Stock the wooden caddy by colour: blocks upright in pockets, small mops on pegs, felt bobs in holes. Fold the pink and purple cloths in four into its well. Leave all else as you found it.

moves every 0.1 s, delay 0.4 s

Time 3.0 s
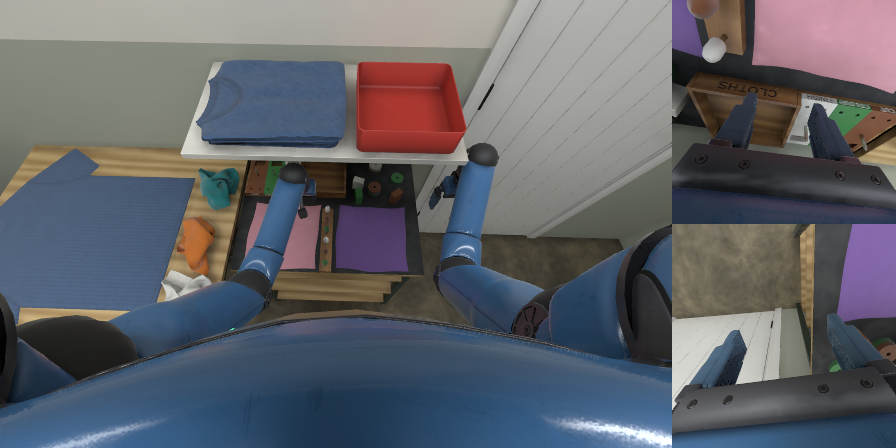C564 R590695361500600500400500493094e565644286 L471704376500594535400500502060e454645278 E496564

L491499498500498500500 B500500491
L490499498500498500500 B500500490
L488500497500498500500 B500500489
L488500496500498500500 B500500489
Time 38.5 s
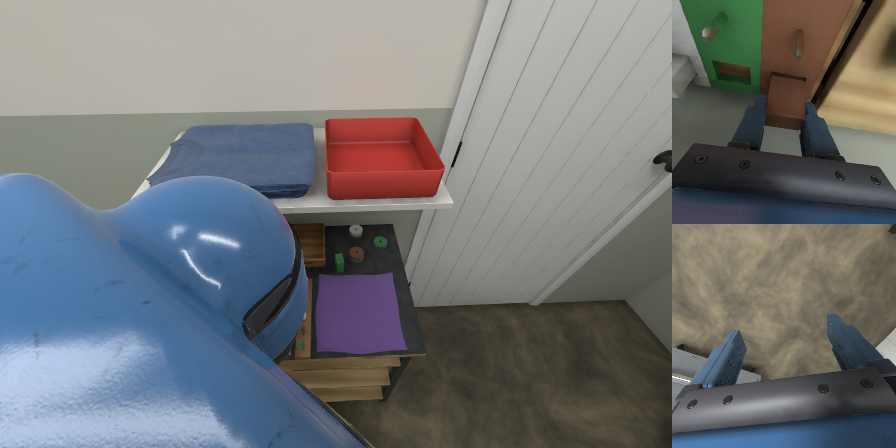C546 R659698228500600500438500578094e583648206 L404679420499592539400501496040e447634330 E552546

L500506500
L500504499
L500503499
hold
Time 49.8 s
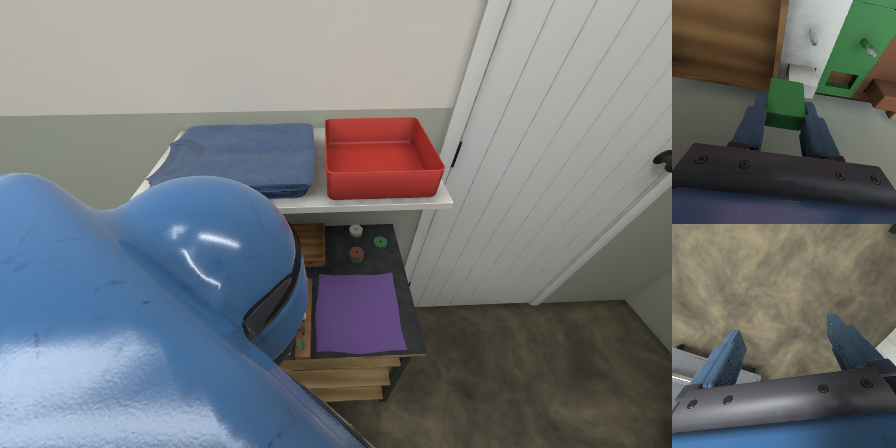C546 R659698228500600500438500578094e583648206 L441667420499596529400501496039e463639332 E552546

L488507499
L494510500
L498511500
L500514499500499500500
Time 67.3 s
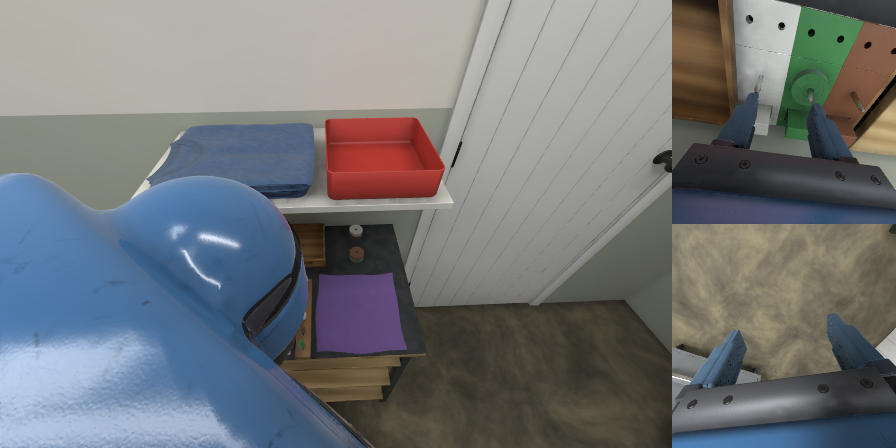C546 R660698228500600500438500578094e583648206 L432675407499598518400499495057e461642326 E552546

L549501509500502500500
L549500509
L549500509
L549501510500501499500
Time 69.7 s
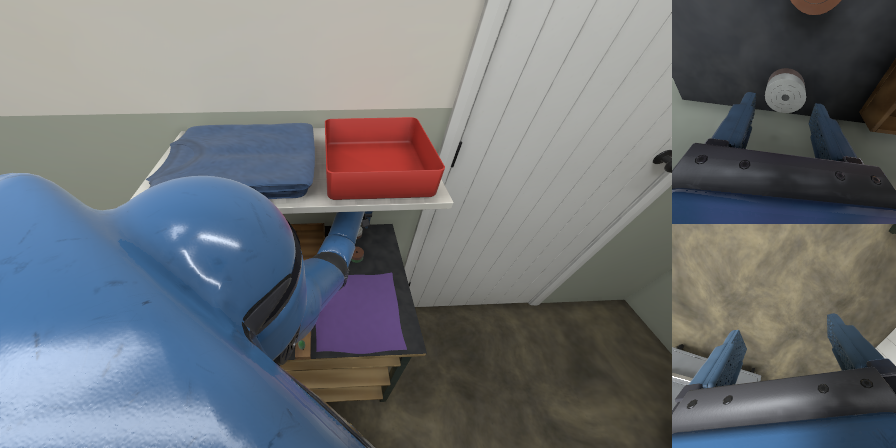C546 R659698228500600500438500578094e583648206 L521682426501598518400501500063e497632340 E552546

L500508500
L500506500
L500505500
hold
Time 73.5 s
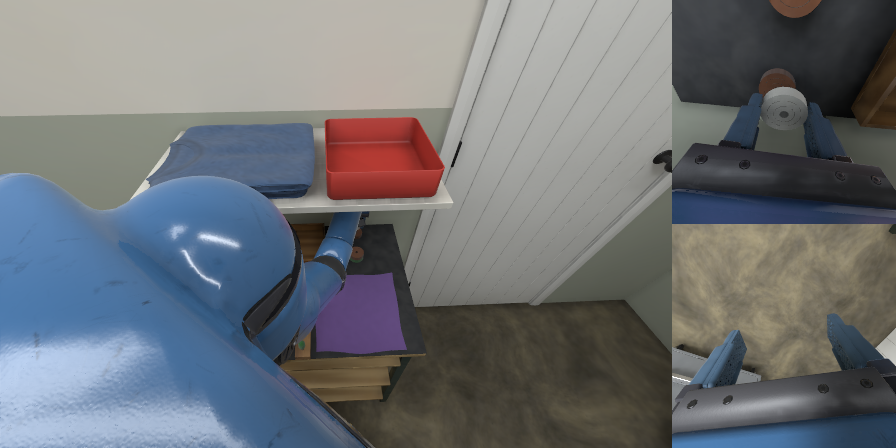C546 R659698228500600500438500578094e583648206 L517679424501598518400500506049e495634337 E552546

L460496481499515500500
L459497483499515500500
L459497487500515500500
L459498489500515500500
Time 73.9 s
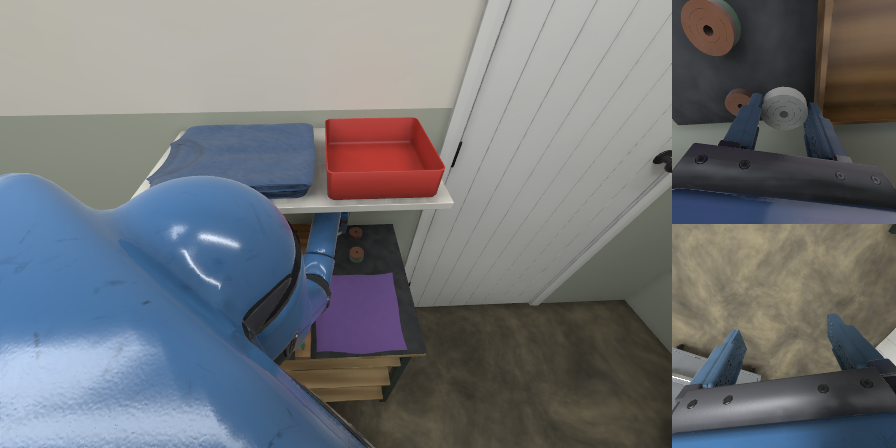C546 R659698228500600500438500578094e583648206 L501677415505598518404500527049e486642329 E552546

L458498492500515501500
L457499495500515501500
L458500498500515500500
L457500500500515500500
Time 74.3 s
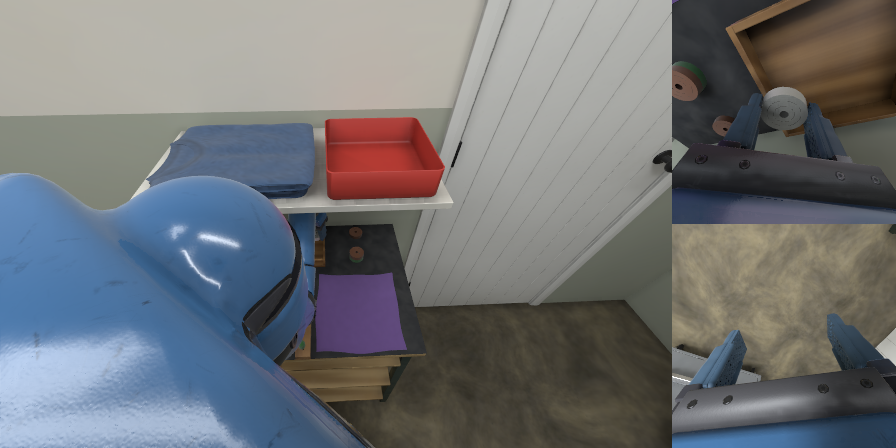C546 R659698229500600500438500578094e583648206 L483675408510598516413500549049e478645324 E552546

L456500501500516501500
L457500501500515501500
L463501501500512500500
L470502500500508500500
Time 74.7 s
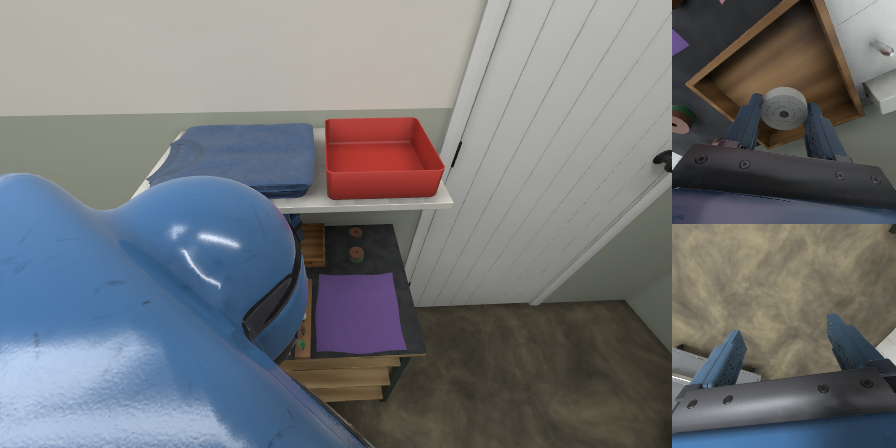C546 R659698229500600500438500578094e583648206 L462675406514598513429500570049e468644325 E552546

L477503500500504501500
L484502500
L492501499
hold
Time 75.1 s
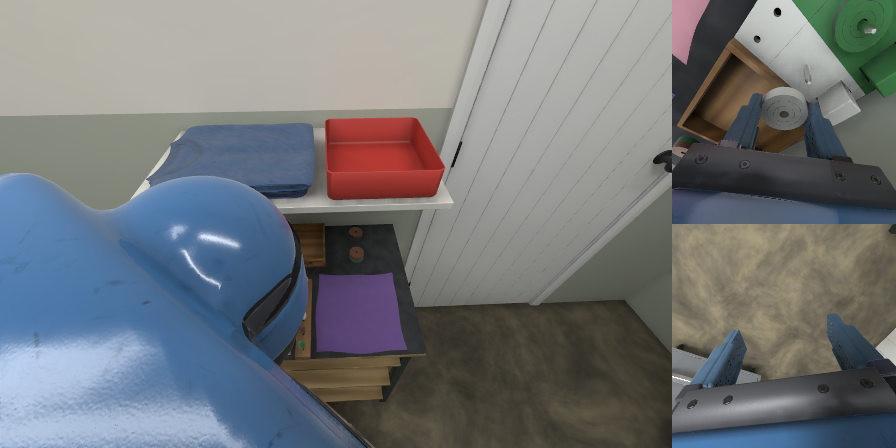C546 R659698228500600500438500578094e583648206 L444676406516598510444501583049e461640328 E552546

L500500500
hold
hold
L500501501
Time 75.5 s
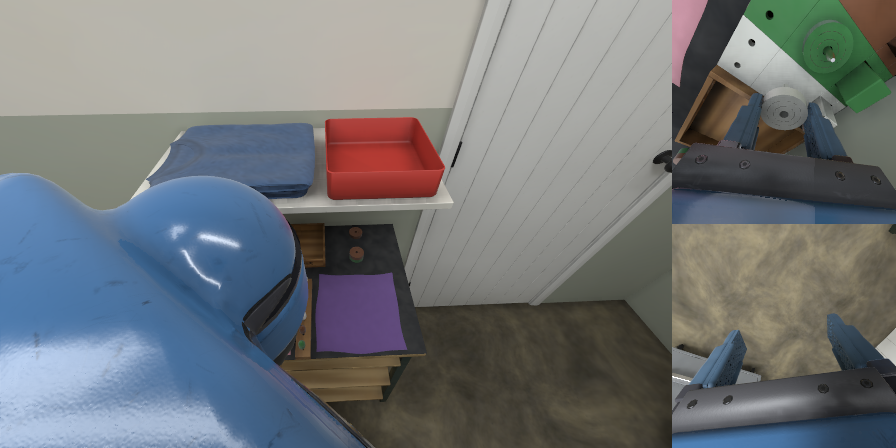C546 R659698228500600500438500578094e583648206 L439676406515598510446500584049e459640329 E552546

L501502501
L501503500
L500504500
L500505500
L500505500
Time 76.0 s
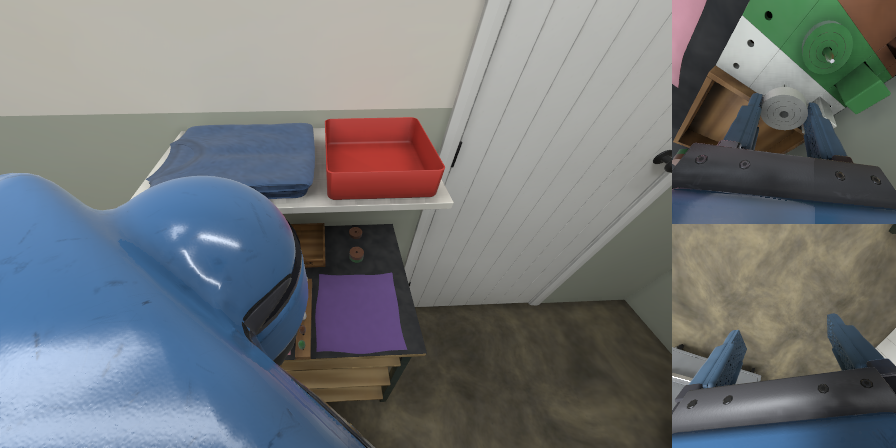C546 R659698228500600500438500578094e583648206 L439677406515598510446500584049e459640329 E552546

L500505500
L500504500
L500505500
L500506500
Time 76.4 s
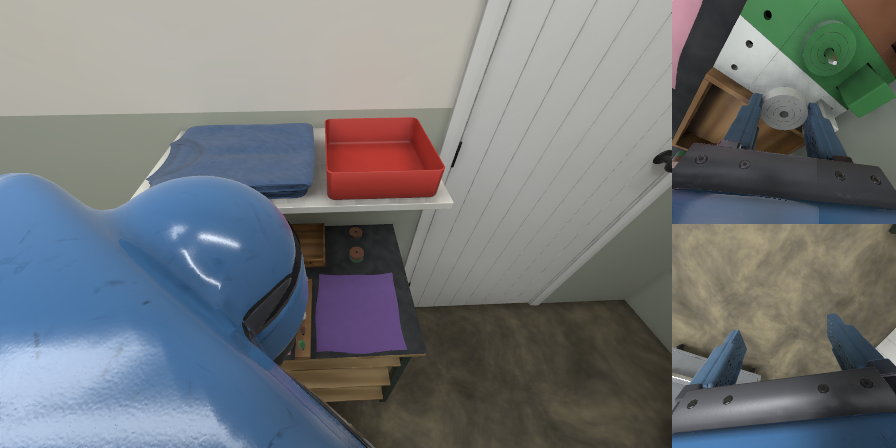C546 R659698228500600500438500578094e583648206 L439679406515598510446500584049e459640328 E552546

L500507500
L500508500
L500509500
L500509500
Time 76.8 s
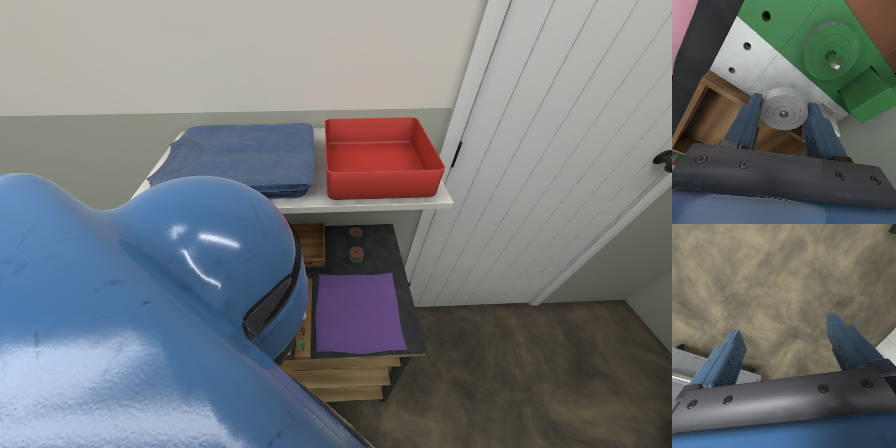C546 R659698229500600500438500578094e583648206 L439681406515598510446500584049e459640328 E552546

L500508500
L500506500
hold
hold
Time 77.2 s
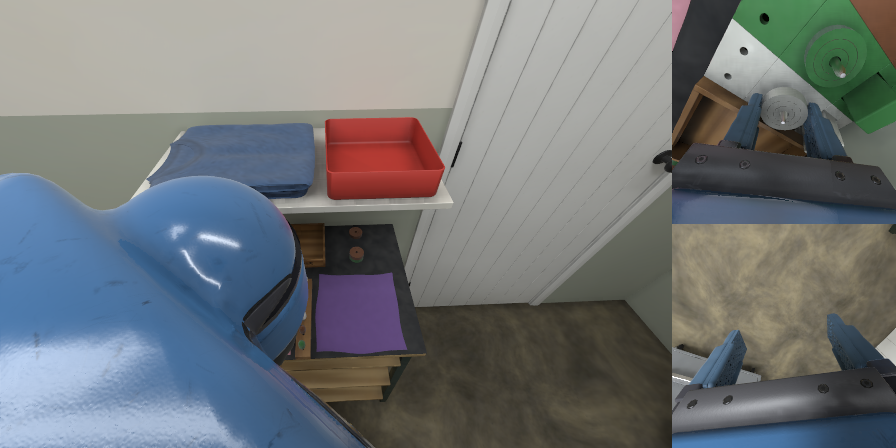C546 R659698229500600500438500578094e583648206 L439685406515598510446500584049e459640328 E552546

hold
L499500500500500500514
L499500500500500500506
hold
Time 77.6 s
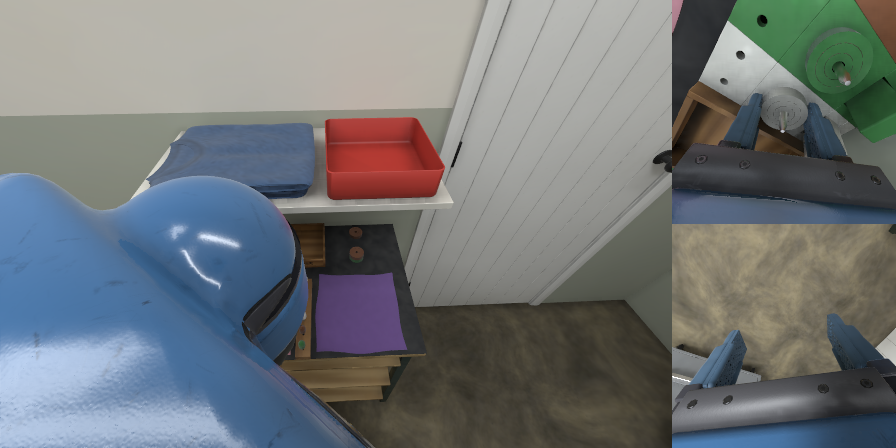C546 R659698228500600500438500578094e583648206 L439687406515598510446500584049e460641327 E552546

hold
hold
hold
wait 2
L501490499
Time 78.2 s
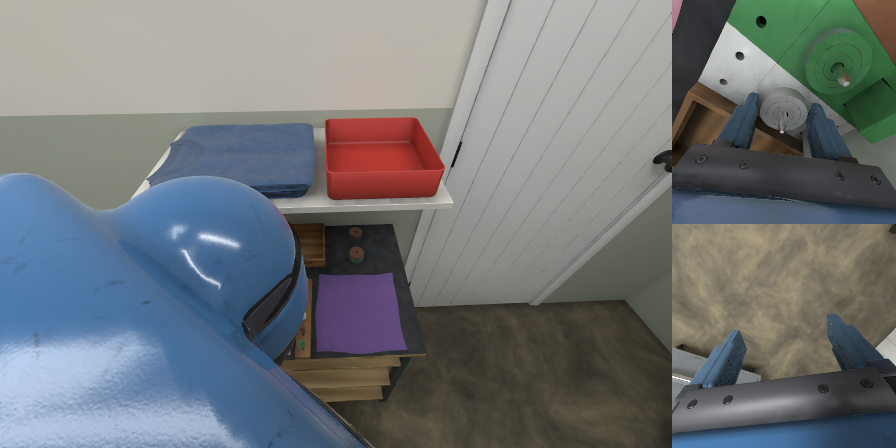C546 R659698228500600500438500578094e583648206 L439687406515598510446500584055e460641327 E552546

L501481499
L501478500
L502479500
L506483500
L512487501
L521492503500495500500
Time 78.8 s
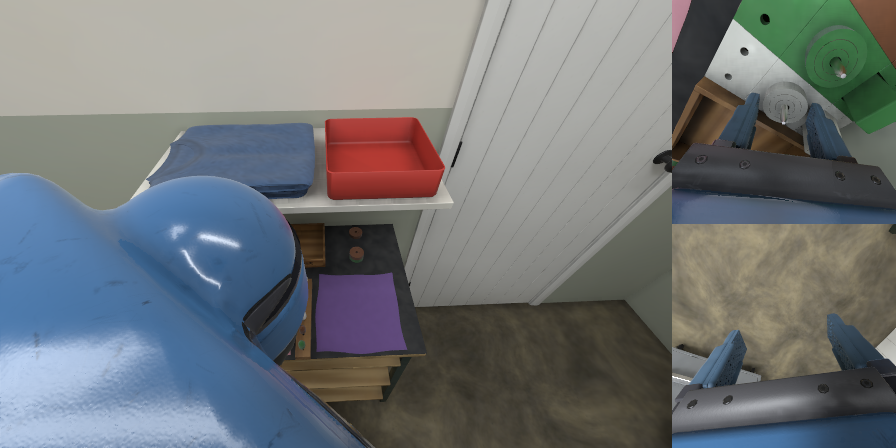C546 R659698228500600500438500578094e583648206 L439682406515598510446500584055e459640328 E552546

L528497506500489500503
L532500507500486500500
L535500509500485500504
L537501509500485500500
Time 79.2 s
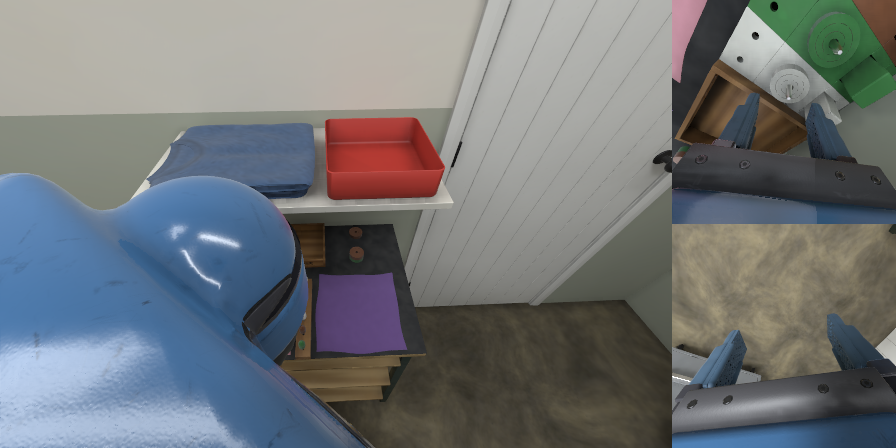C546 R659698229500600500438500578094e583648206 L442676406515598510446500584055e460640329 E552546

L538502508500484499500
L537501508500484499500
L537501509500484500500
L538501509500484500500
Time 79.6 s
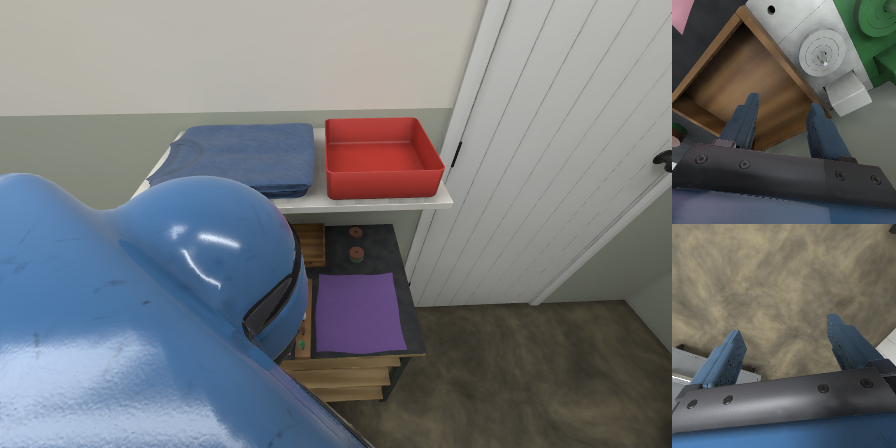C546 R659698228500600500438500578094e583648206 L457675410512598513428500570059e468642328 E552546

L538502509500484500504
L537503508500485500500
L538504509501485500500
L541506510501485499500
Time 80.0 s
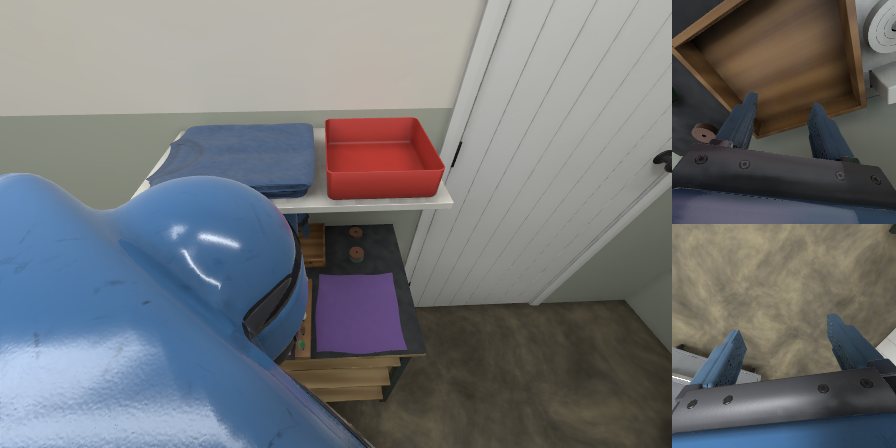C546 R659698228500600500438500578094e583648206 L472676413509598515415500553059e474642329 E552546

L543507511500486499500
L545508511500486500500
L544510511500486500500
L540509510500487500500
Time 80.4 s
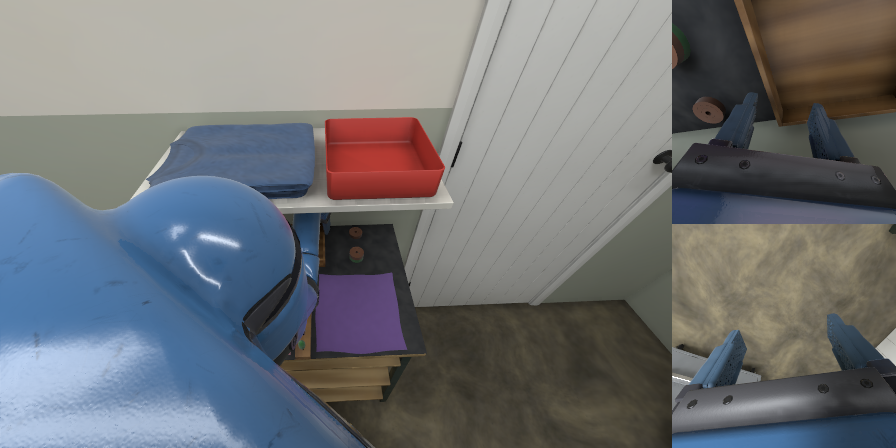C546 R659698228500600500438500578094e583648206 L489677417505598517405499531060e482641330 E552546

L536508509500489500500
L528506507501492499500
L519504504501494499500
L510502502
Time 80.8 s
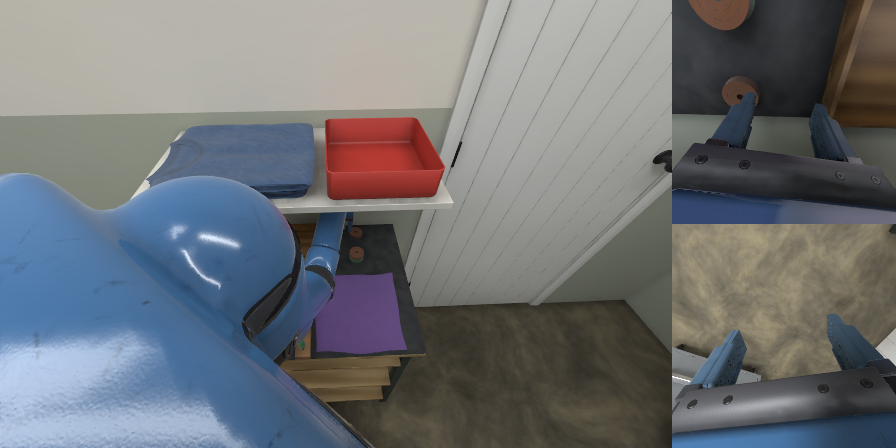C546 R659698228500600500438500578094e583648206 L510682423501598518400500507063e493636336 E552546

hold
hold
hold
hold
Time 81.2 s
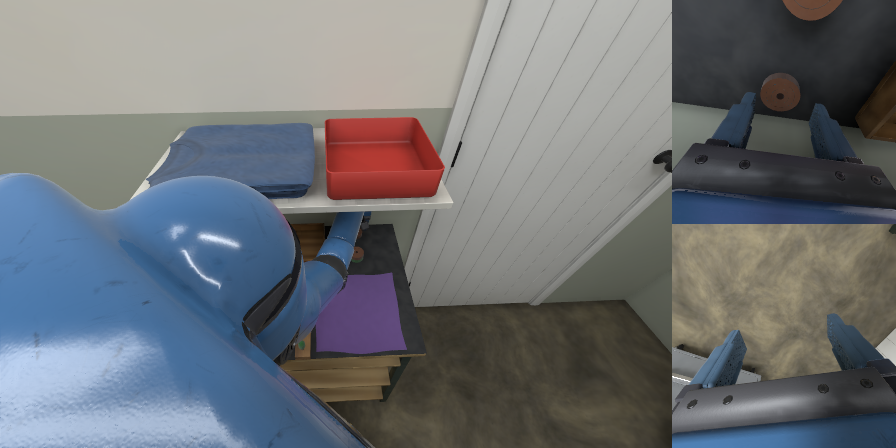C546 R659698228500600500438500578094e583648206 L521684425499598518400500496063e497632339 E552546

L500501500
L500504500
L499506500
L499507500
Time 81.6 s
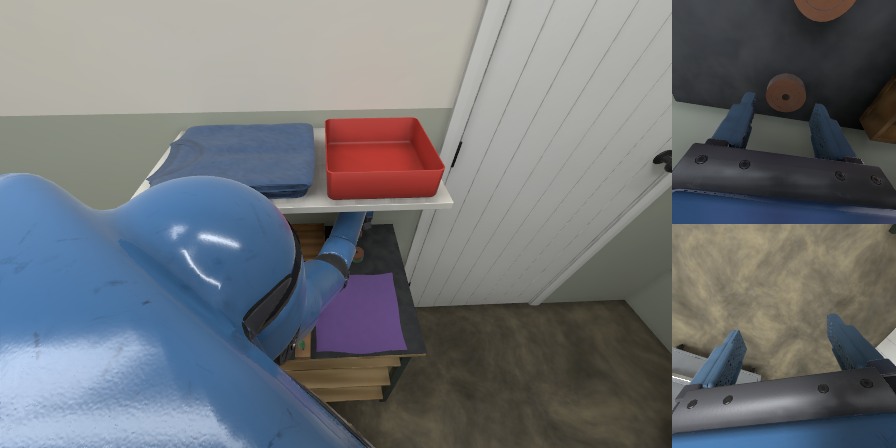C546 R659698228500600500438500578094e583648206 L522684426499598518400500496063e498632339 E552546

L499509500
L499510500
L499510500
L500509500
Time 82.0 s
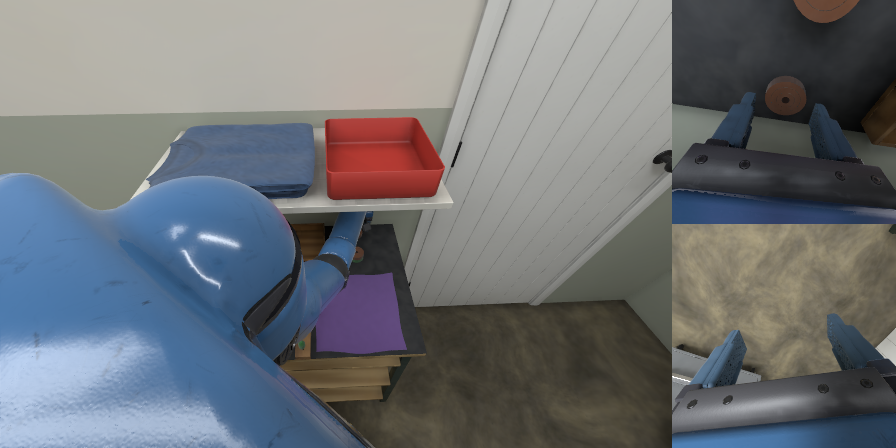C546 R659698228500600500438500578094e583648206 L521686426499598518400500496063e498632339 E552546

L500506500
L500504500
hold
hold
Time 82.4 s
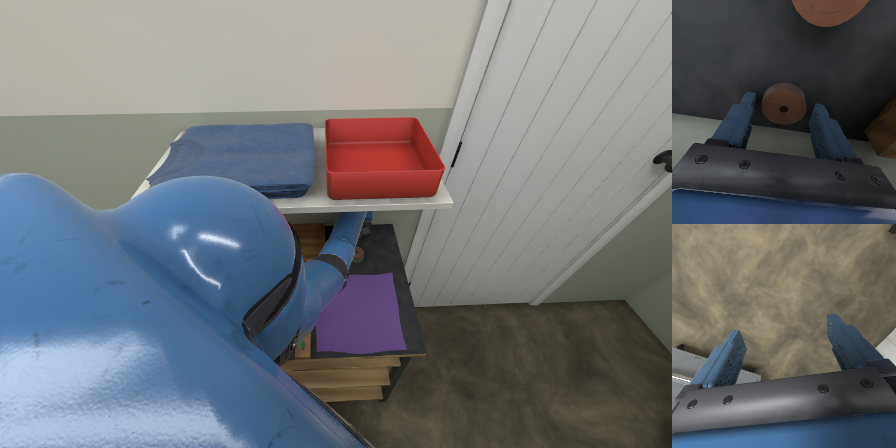C546 R659698228500600500438500578094e583648206 L521691426499598518400500496063e497632339 E552546

hold
L500499500500499500496
hold
L500500500500500500496
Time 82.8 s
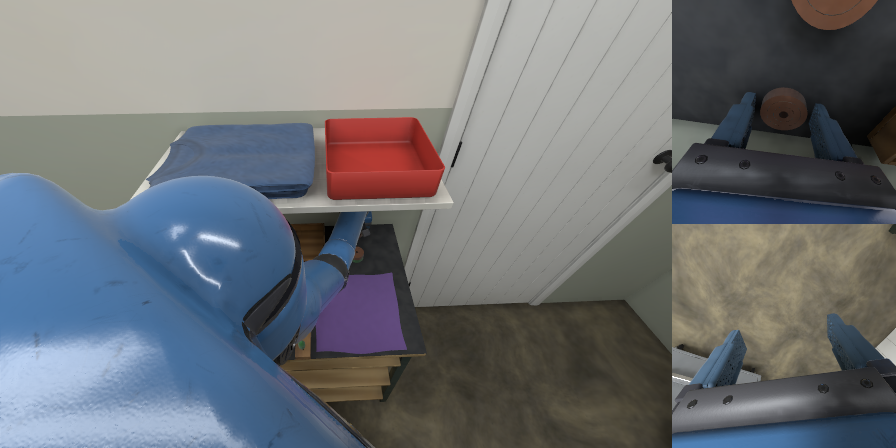C546 R659698228500600500438500578094e583648206 L521692426499598518400500496063e497632339 E552546

hold
L499499500500500500496
hold
L500500500500500500496
hold
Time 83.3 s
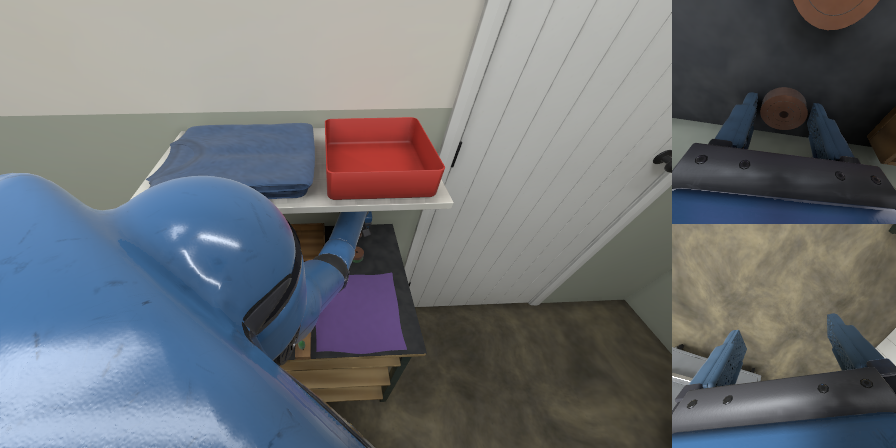C546 R659698228500600500438500578094e583648206 L521693426499598518400500495059e497632339 E552546

L500500500500500500496
L500499500
L500499500500500500496
hold
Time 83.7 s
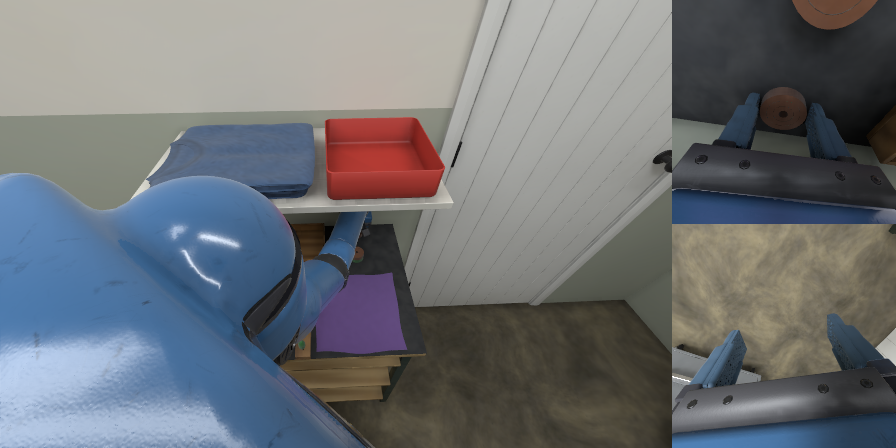C546 R659698228500600500438500578094e583648206 L521693426499598518400500495055e497632339 E552546

L500500500500500500496
hold
L500500500500500500496
hold
L500499500500500500496
hold
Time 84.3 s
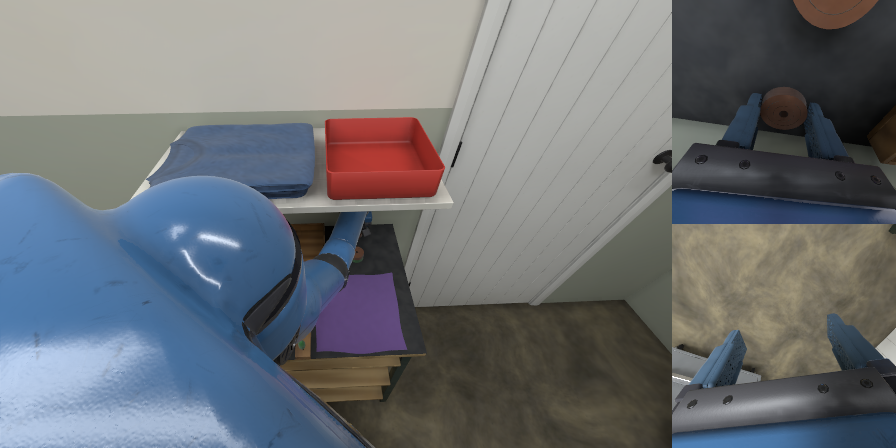C546 R659698228500600500438500578094e583648206 L521692426499598518400500495051e497632339 E552546

L500499500500500500496
hold
hold
L499500500500500500505
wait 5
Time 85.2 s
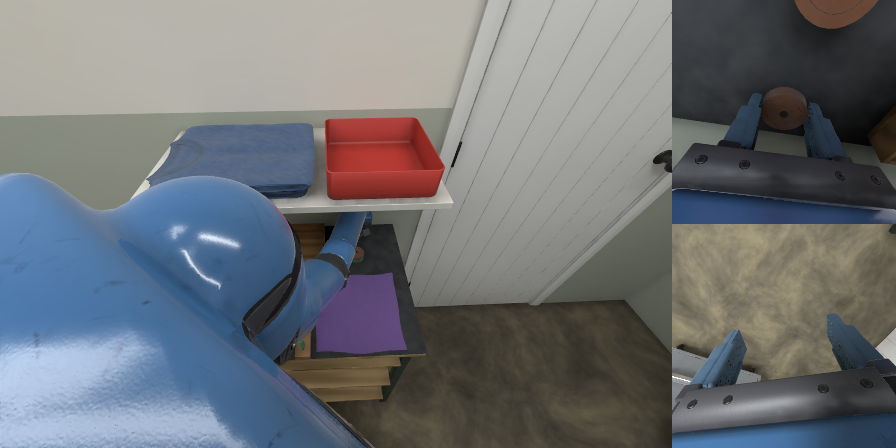C546 R659698228500600500438500578094e583648206 L521692426499598518400500495049e497632339 E552546

L500493500
L500486499
L499478499
L496473498
L484474492500496500500
L471480485499491500500
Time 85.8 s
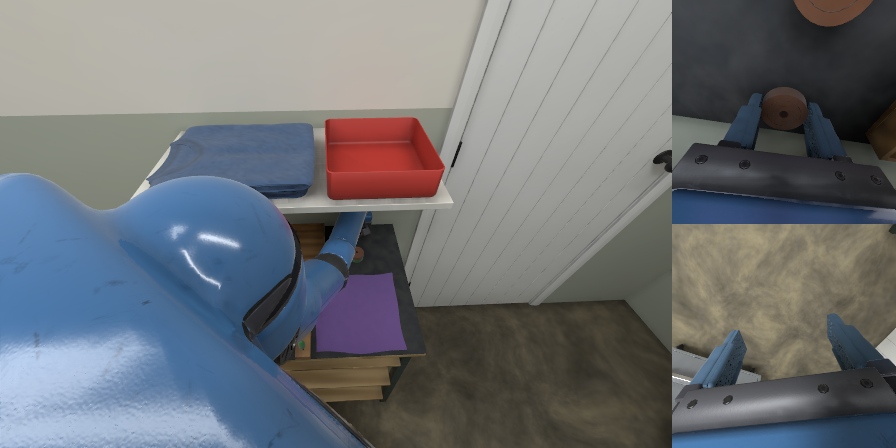C546 R659698228500600500438500578094e583648206 L521690426499598518400500495049e497632339 E552546

L462488481499489500500
L459493479500489500500
L458496479500489500500
L458496479499488500500
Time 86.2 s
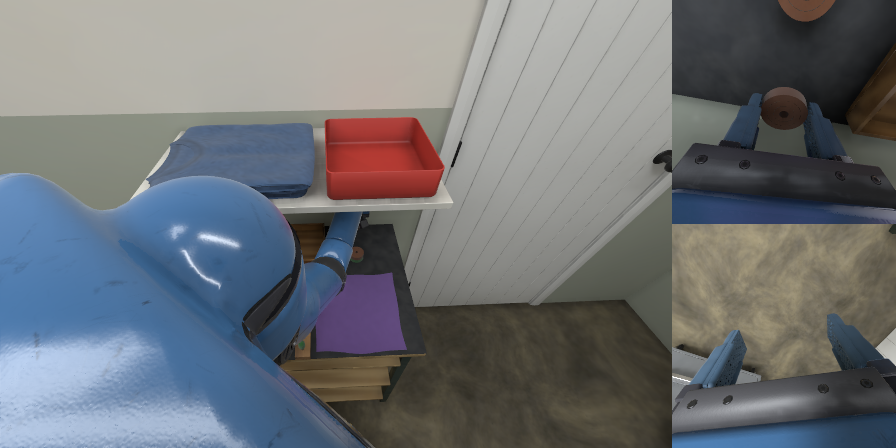C546 R659698228500600500438500578094e583648206 L516680423498598518400500491049e496634337 E552546

L457496481499488501500
L457497483499488501500
L456498485499489500500
L455498488500490500500
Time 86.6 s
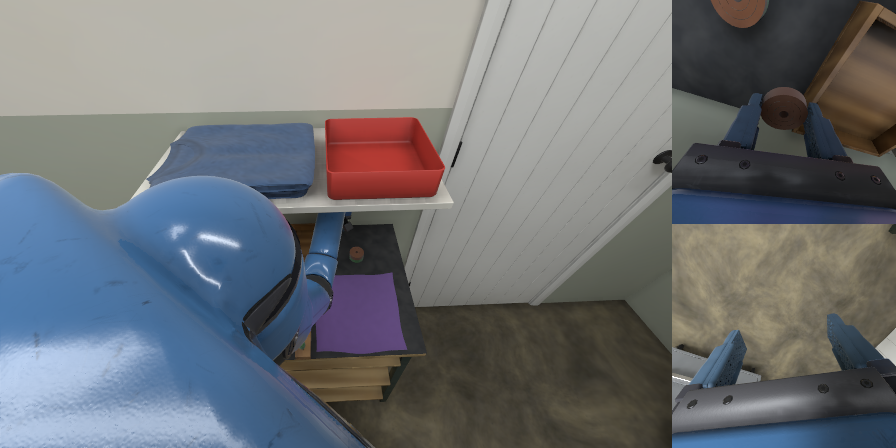C546 R659698228500600500438500578094e583648206 L499676415496598518403501474049e489641330 E552546

L454498491500491501500
L454498494500492501500
L454499496500493500500
L455500498500494500500
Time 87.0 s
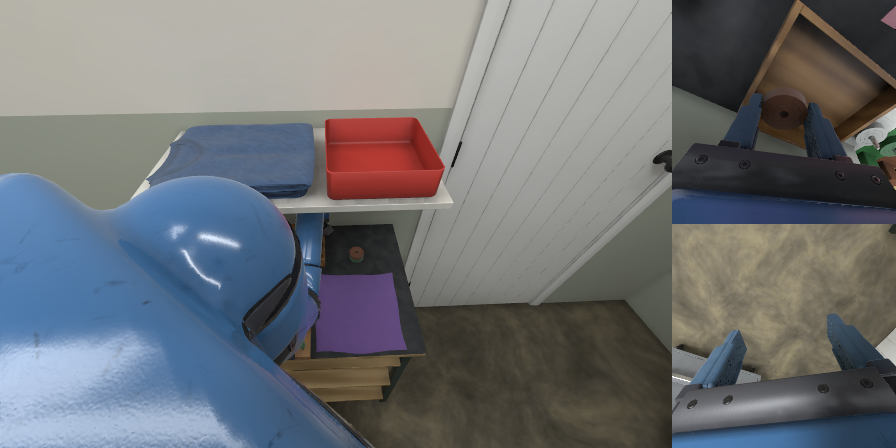C546 R659698229500600500438500578094e583648206 L477675407493598516410501457049e480646323 E552546

L454500500500494501500
L454500500500493501500
L454500500500493500500
L454499500500493500500
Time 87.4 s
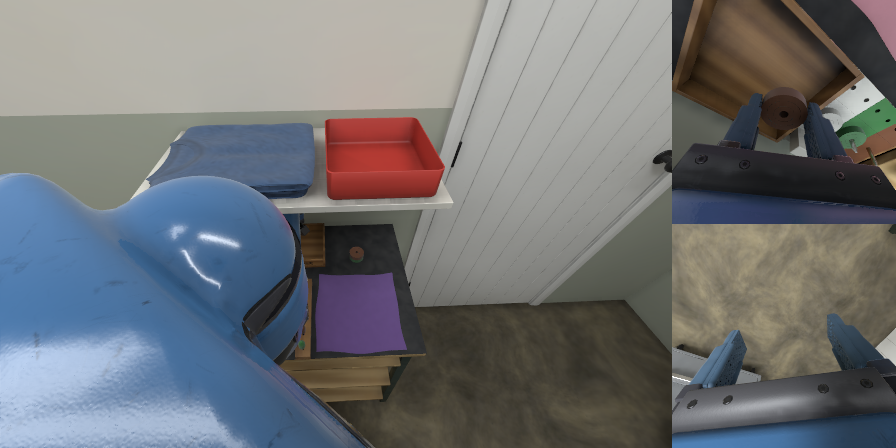C546 R659698229500600500438500578094e583648206 L459675405491598515415501448049e474646322 E552546

L454499500500494500500
L454500500500494501500
L454500500500493501500
L456500500500493500500
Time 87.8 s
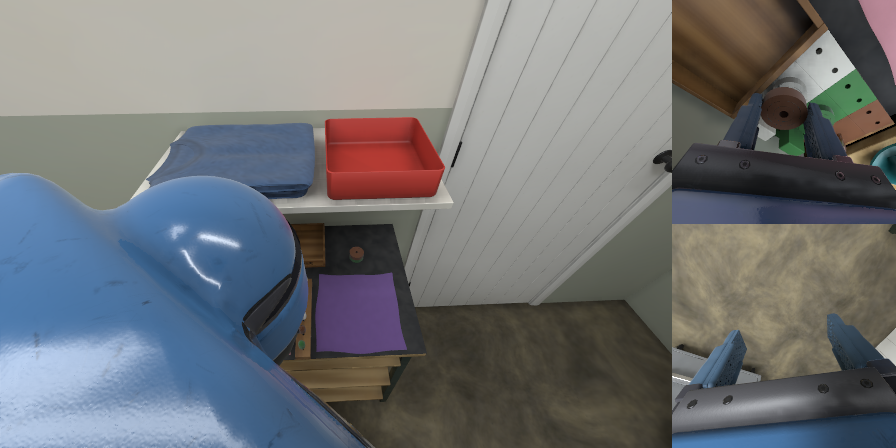C546 R659698228500600500438500578094e583648206 L439675405490598514420500440049e467644324 E552546

L461500500500495500500
L468501499500497501500
L477502499501498501500
L484503499
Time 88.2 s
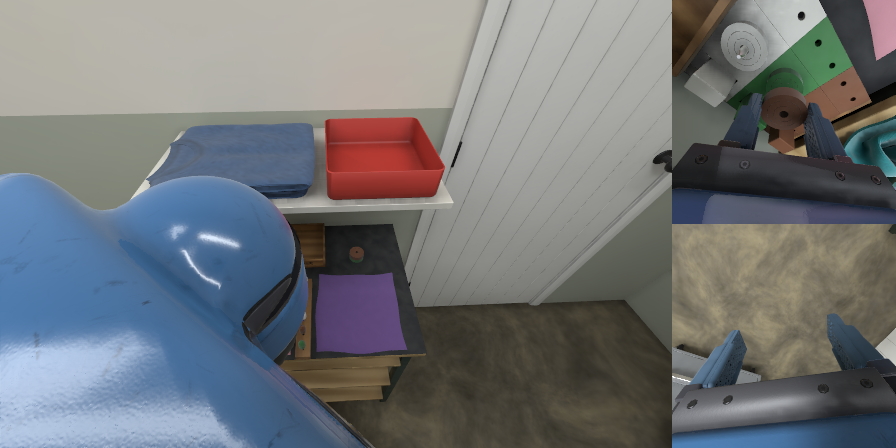C546 R659698228500600500438500578094e583648206 L419675405488598513427500432049e458640327 E552546

L492502500500500500500
L497500500
hold
hold
